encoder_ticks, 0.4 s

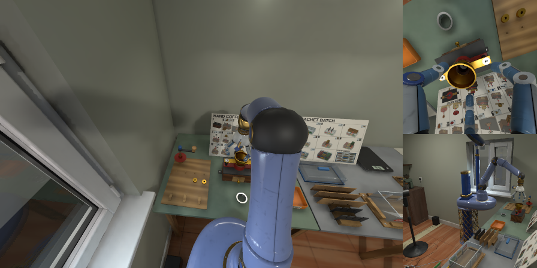R joints -8 22 -17 101 8 58 -45, 505 -45 217, 0 0 -100, 85 53 0, 87, tips 0 -52 146, 45 26 146, -45 25 146. Torso joints 531. Base. Head 0 42. Camera 23 151 783, 74 0 -67, 0 -100 0
1957,2298,1851,3201,2137,2708,1541,87,0,-52,146,45,26,146,-45,25,146,531,0,0,2048,2048,2525

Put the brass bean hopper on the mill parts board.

1971,2358,1811,3192,2181,2669,1560,88,0,-53,146,45,26,146,-45,26,146,532,0,0,2048,2047,2524
